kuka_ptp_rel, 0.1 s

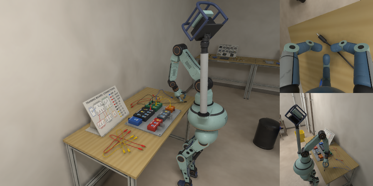R joints 16 33 134 -54 36 -12, 209 -202 858, -39 -42 -82, 55 61 -57, 22, tips 0 -19 133, 16 10 132, -17 10 133. Torso joints 290. Base. Camera -302 1486 1661, 49 -78 -39, -85 -53 0

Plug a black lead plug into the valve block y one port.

PTP_REL {A1 1.24, A2 0.45, A3 0.41, A4 -1.95, A5 -0.74, A6 0.93}
GRIP(22.5)
